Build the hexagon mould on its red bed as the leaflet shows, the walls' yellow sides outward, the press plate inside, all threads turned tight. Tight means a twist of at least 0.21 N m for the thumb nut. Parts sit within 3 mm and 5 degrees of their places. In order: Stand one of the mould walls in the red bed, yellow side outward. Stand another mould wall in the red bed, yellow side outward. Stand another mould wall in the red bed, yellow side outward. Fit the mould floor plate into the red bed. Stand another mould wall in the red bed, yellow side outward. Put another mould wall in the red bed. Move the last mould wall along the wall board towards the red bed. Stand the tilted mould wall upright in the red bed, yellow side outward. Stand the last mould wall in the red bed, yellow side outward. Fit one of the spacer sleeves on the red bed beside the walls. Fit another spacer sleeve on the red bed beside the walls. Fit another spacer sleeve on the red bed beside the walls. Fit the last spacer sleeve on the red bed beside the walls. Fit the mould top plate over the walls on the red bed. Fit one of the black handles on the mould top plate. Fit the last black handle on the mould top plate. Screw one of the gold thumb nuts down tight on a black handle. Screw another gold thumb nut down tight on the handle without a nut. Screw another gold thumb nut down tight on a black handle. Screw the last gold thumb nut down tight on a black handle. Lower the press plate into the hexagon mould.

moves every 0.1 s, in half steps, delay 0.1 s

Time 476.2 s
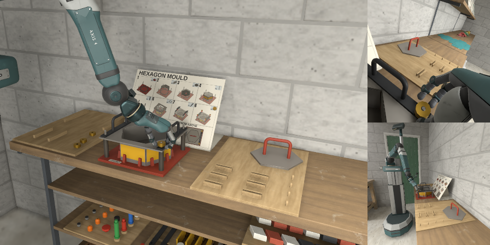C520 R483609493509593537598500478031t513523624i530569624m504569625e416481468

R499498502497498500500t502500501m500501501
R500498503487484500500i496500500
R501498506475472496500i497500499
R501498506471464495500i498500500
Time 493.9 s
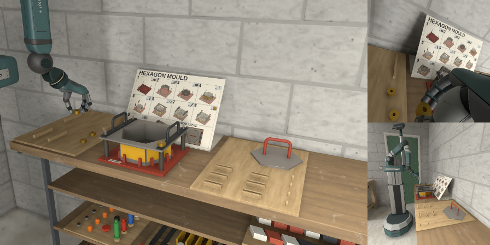C520 R403593532488597520585500552020t515528624i521563625m504562625e381456496

R586480452491512496500
R590492448491512496500t501508498i500494498
R586502450491512496500t502509498i500493498m500498499
R577510455492510497500t502510498i500492498
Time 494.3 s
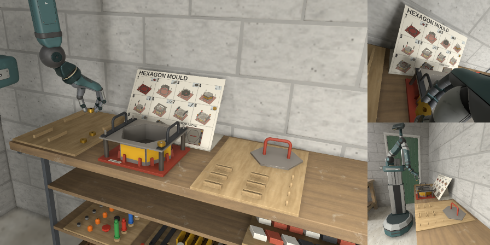C520 R420591522493599515589500545020t515527624i521563626m504562625e386453488

R558520466494508498500
R539528475497504498500
R522538484
R512540491498502499500t501506498i499494498
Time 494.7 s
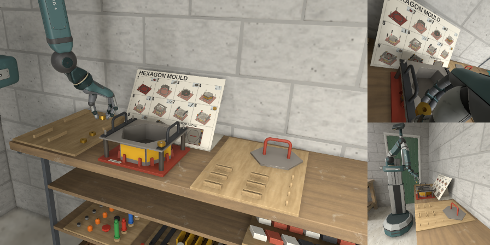C520 R429597517494599512591500541020t515528624i522563626m504562625e393459486

R506538495m500499500
R502530497
R500518497
hold
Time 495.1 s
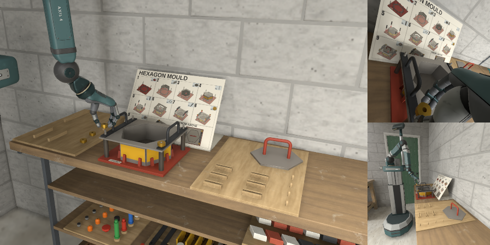C520 R430603517494599511591500541021t515527624i521563626m504562625e397464488

hold
hold
R503502502
R505504504
R503504502
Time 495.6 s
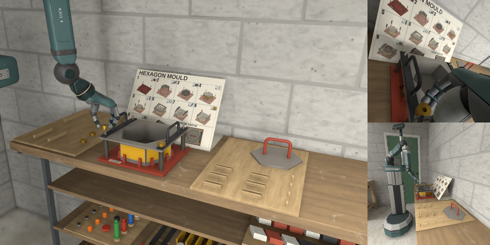C520 R431604517495599511591500541021t515527624i521563626m504562625e397465488

R500504500
R498504499
R498506499
R500508500
